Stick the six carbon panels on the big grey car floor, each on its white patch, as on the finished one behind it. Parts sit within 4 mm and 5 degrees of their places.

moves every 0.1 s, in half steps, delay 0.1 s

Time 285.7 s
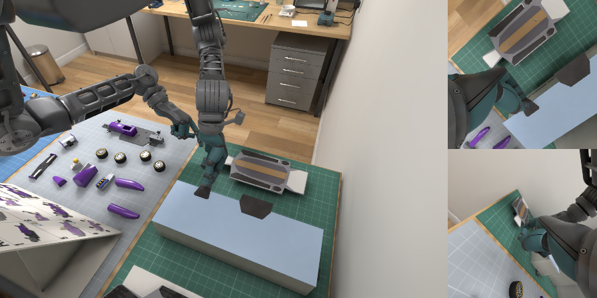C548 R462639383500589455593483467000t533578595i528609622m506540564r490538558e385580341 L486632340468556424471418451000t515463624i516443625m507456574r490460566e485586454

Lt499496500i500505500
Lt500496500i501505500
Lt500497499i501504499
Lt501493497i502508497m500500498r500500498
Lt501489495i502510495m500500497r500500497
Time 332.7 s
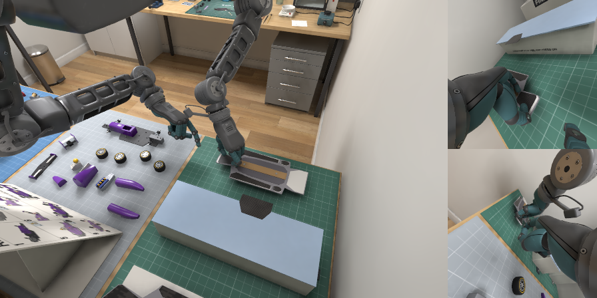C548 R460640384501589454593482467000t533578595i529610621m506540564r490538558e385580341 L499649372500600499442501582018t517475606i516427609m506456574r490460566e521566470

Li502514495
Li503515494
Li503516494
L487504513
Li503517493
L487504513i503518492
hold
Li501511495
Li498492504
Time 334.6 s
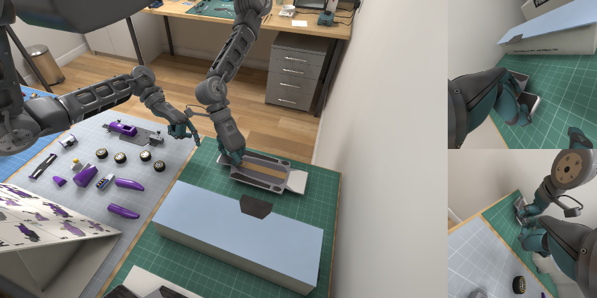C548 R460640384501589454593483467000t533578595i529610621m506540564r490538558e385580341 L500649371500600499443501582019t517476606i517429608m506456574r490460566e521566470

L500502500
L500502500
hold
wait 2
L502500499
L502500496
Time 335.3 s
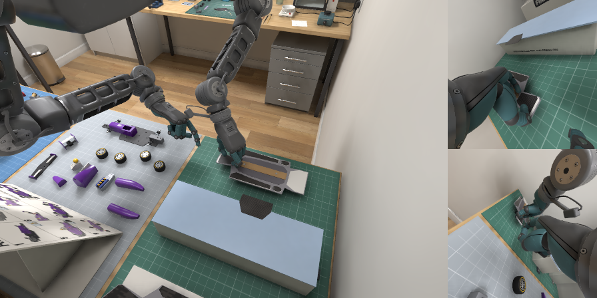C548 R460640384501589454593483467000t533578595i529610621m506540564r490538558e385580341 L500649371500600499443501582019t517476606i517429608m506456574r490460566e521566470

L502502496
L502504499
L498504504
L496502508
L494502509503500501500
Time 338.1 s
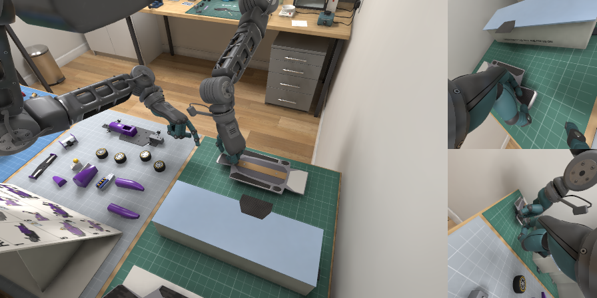C548 R459640384501589454593483467000t533578595i529610621m506540564r490538558e385580341 L497648374486597518444477580012t517477606i519443602m506456574r490460566e525563464

Li498489505
L501498497500506500500t500498500i499496502
L499490498498520501500
L499486498497536502500e526470499
L499488498496546505500e534462496
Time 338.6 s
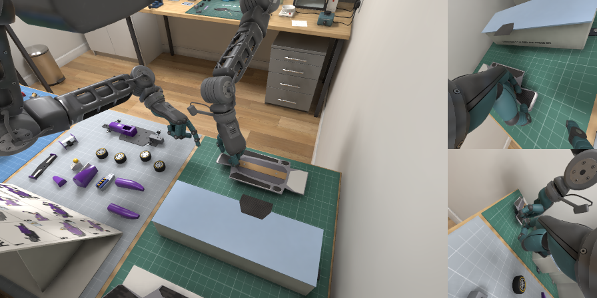C548 R459640384501589454593483467000t533578595i529610621m506540564r490538558e385580341 L497647374487597519449477583016t517475606i517431608m506456574r490460566e526562464

L498492497496552505500e533462492
L494496499495554503500e531462486
L496498498495556503500
L495498496496556505500
L496500498496556505500
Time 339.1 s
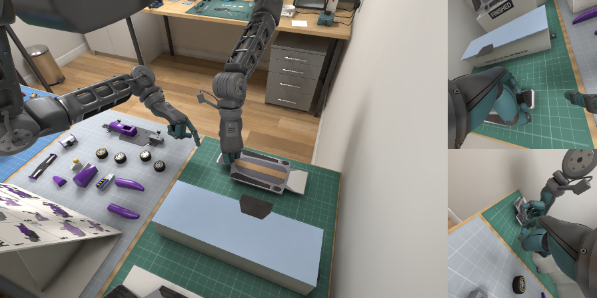C548 R459640384501589454593482467000t533578595i529610621m506540564r490538558e385580341 L497645373494598519494481598016t517474606i517431608m506456574r490460566e535552461

L496500498496554505500
L497500499496554505500
L497498499496556505500e521444439
L499498498496556505500e512458446
L497500499496554505500e506472455
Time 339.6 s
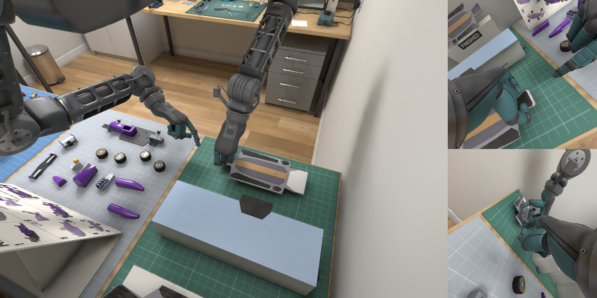C548 R459640384501589454593482467000t533578595i529610621m506540564r490538558e385580341 L496645373499599516544486589016t517474606i517431608m506456574r490460566e543538448

L496500498495552503500e498498479
L494498499495554503500
L494498499496556505500
L496498498495556506500
L496498498495556506500
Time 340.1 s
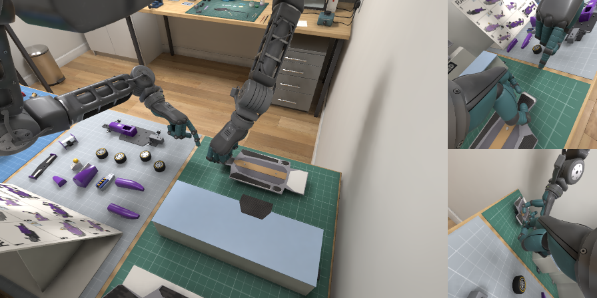C548 R459640384501589454593483467000t533578595i529610621m506540564r490538558e385580341 L495645372503599510584492553016t517474606i517431608m506456574r490460566e541539442

L497500499495556503500
L498500497495556503500
L499500498495556503500
L499498498495556503500e484520477
L499498498495554503500
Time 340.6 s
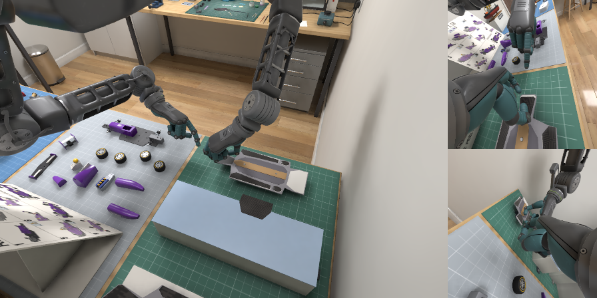C548 R459640384501589454593483467000t533578595i529610621m506540564r490538558e385580341 L495645371503600504599496510016t517474606i517431608m506456574r490460566e538543437

L497502499495552503500
L499506498497550502500
L499510498497544502500
L499514498498532501500
L500514500498520501500
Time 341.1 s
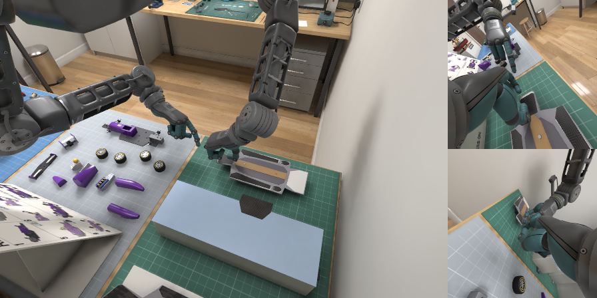C548 R459640384501589454593483467000t533578595i529610621m506540564r490538558e385580341 L494646371501600498593499464016t517474606i517431608m506456574r490460566e534547430

hold
L500502500500502500500
hold
hold
L503502501
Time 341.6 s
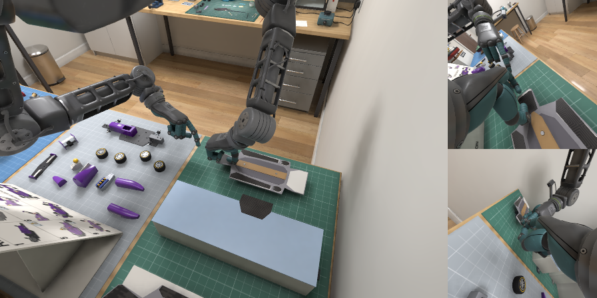C548 R459640384501589454593483467000t533578595i529610621m506540564r490538558e385580341 L494647371500600498589499455016t517474606i517431608m506456574r490460566e533548427

L505506497
L505508497
L501506497
L500506500
hold
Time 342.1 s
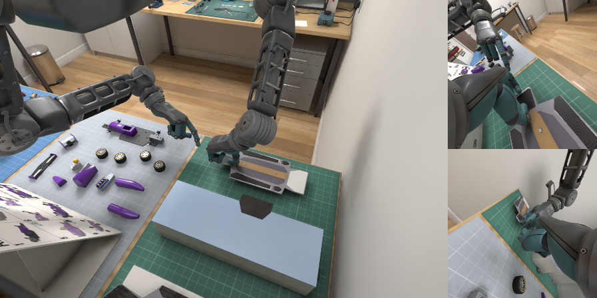C548 R459640384501589454593483467000t533578595i529610621m506540564r490538558e385580341 L495649370500600498589499455016t517474606i517431608m506456574r490460566e532549427

L500502500
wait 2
L504502499
L508502497499500498500
L508502497
L509502496498500497500i500501501
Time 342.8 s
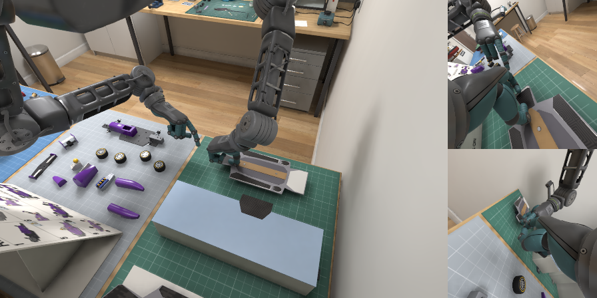C548 R459640384501589454593483467000t533578595i529610621m506540564r490538558e385580341 L495649370500600498589499455016t517474606i517430607m506456574r490460566e532549427

L511502495497500495500i500502501e503492493
L513504494i500503500
L515504494498500494500i500505500
L515504494
Li501508500
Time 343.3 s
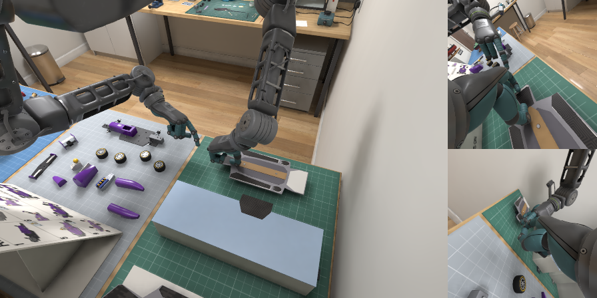C548 R459640384501589454593483467000t533578595i529610621m506540564r490538558e385580341 L496649370503600497589496455018t517475606i516426608m506456574r490460566e532548426

Li501509500
Li501510499
Li501511499
Li502512499
L513504494497500495500i502513498
L515504494e500506507
L517502493495500493500i502513497e501510512
Le500508510
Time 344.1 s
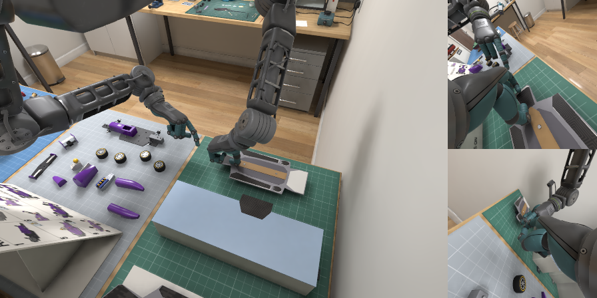C548 R459640384501589454593483467000t533578595i529610621m506540564r490538558e385580341 L496649370503600496589495455017t517475606i517428609m506456574r490460566e532548427

Li502514496
Li502515496
hold
Li502516495
L519502492497498495500
L519502492495498493500
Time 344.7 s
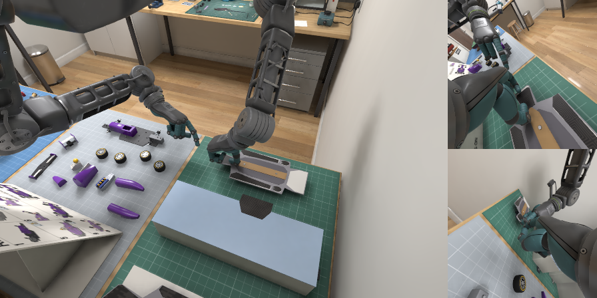C548 R459640384501589454593483467000t533578595i529610621m506540564r490538558e385580341 L496649370505600495589494455017t517474606i517429609m506456574r490460566e532549428

L519500492496500491500i503516494
L519500492496500491500
L519500492496500491500i503517493
hold
hold
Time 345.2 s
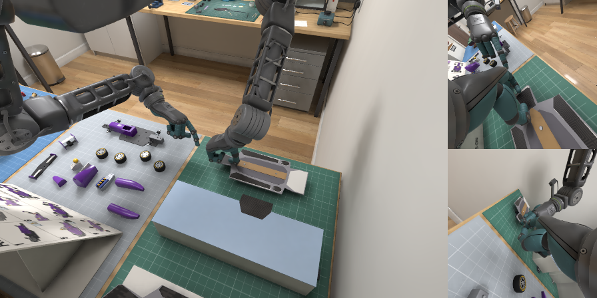C548 R459640384500589454593483467000t533578595i529610621m506540564r490538558e385580341 L496648370510599493589488455016t517474606i517430609m506456574r490460566e533548429

L522500490498498497500i503517493
Li503517492
hold
L520496491496500491500
L520490491491500484500i503517492e508494512
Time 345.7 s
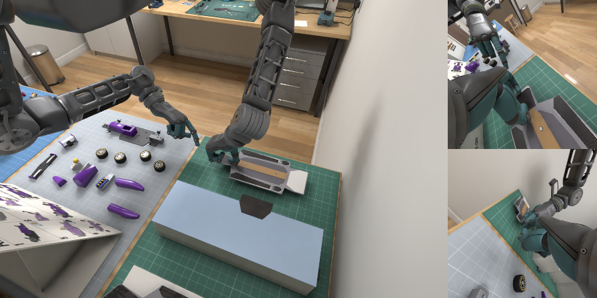C548 R459640384500589454593483467000t533578595i529610621m506540564r490538558e385580341 L496648370510599493589488456016t517474606i517430608m506456574r490460566e533548429

L520490491491500484500e506500515
L520492491491498487500e506500515
Li503517492e504498509
L522500493
Li500502499
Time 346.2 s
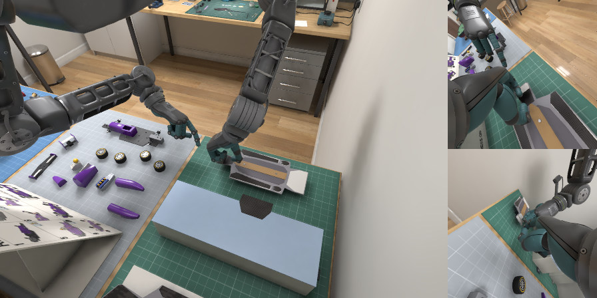C548 R460640384501589454593482467000t533578595i529610621m506540564r490538558e385580341 L499646368520597487587477457008t517474606i520447600m506456574r490460566e535547432

Li499495502
Li498492504
Li498490505
Li498490505
Li498492504
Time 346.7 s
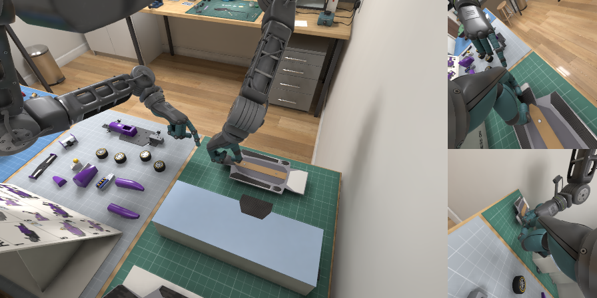C548 R459640384501589454593483467000t533578595i529610621m506540564r490538558e385580341 L498646369520597487587477457012t517474606i518438604m506456574r490460566e535547432

hold
R508504497502500496500 L503496498
R518508490507498488500 L507488493501500502500
R529514482514496481500 L516482484502500503500
R539516478517494476500 L525480476506502508500
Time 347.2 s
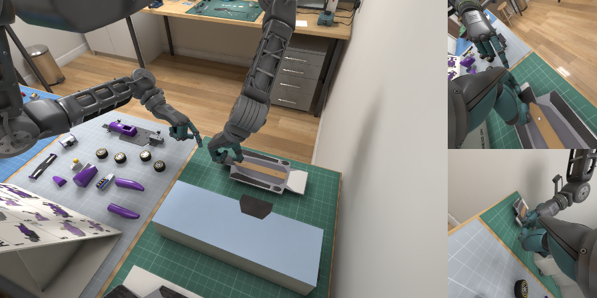C548 R462642383506590457592478468000t533578595i529610621m506540564r490538558e385580339 L499645368519597488587477457015t517474606i517432607m506456574r490460566e535547432

R543520478518494473500 L528482474507502510500
R543520478517494471500 L525484473505500511500
R540520480517494471500 L516490481504500509500
R540520480516494474500 L507496493
R535520481514494478500
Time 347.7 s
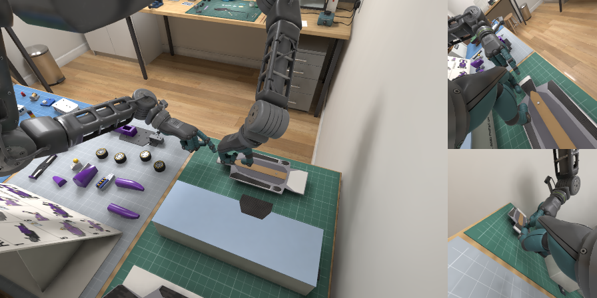C548 R474647378531591473586461468000t533578595i529610621m506540564r490538558e389581328 L505641362511599492589487456015t517474606i517432607m506456574r490460566e534546428

R529520485512496482500 L500500500
R522518490508498487500
R518514495504500492500
R512508497504500495500
hold
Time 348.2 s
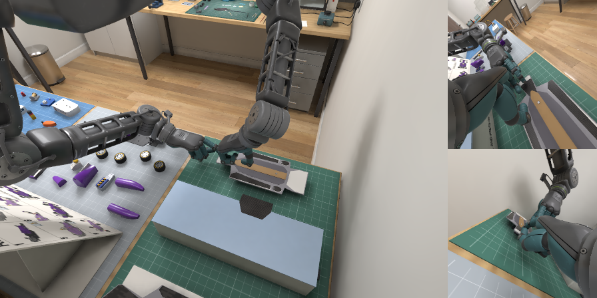C548 R482651375543588481581453466000t533578595i529610621m506540564r490538558e393582324 L505641362511599492589487455015t517474606i517432607m506456574r490460566e533546427

R499502498500500500500
hold
hold
R500502500
R500506500
R500506500
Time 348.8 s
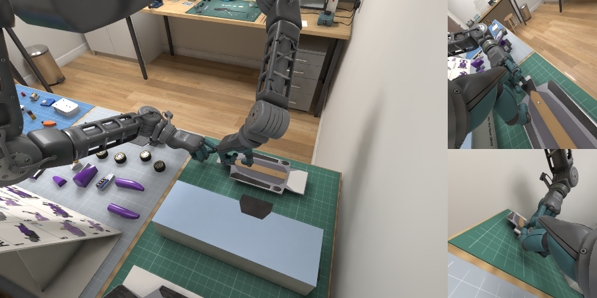C548 R482652375543588482581453466000t533578595i529610621m506540564r490538558e394582324 L505641362511599492589487455015t517474606i517432607m506456574r490460566e533546427

R500504500
hold
hold
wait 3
R501500497
hold
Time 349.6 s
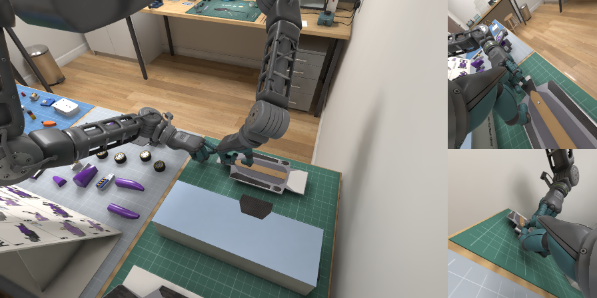C548 R482653375544588482581453466000t533578595i529610621m506540564r490538558e394582324 L505641362511599492589487455015t517474606i517432607m506456574r490460566e533546427

hold
hold
R500502500
hold
hold
hold
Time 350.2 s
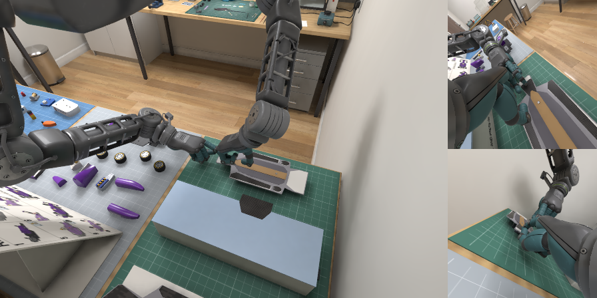C548 R482653375544588482581453466000t533578595i529610621m506540564r490538558e394582324 L505641362511599492589487455015t517474606i517432607m506456574r490460566e533546427

R498502501i500499501
R497502502
R495502503e505500497
R494500502
R494500502
R492502503
